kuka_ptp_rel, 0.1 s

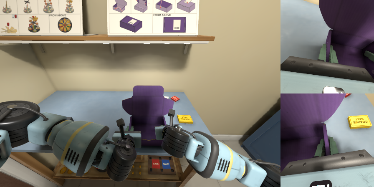R joints 81 30 -64 122 10 -99 62, 551 -132 32, 74 -10 -66, 0 -99 14, 17. L joints 121 20 -113 122 18 -93 113, 531 50 47, 87 -1 -50, -2 -100 0, 9. Torso joints 306. Base. Camera 231 0 465, 83 0 -56, 0 -100 0

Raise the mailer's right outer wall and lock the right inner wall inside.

R: GRIP(16.7)
L: PTP_REL {A1 0.03, A2 -0.06, A3 -0.02, A4 -0.01, A5 0.07, A6 -0.11, A7 -0.11}
L: GRIP(23.7)
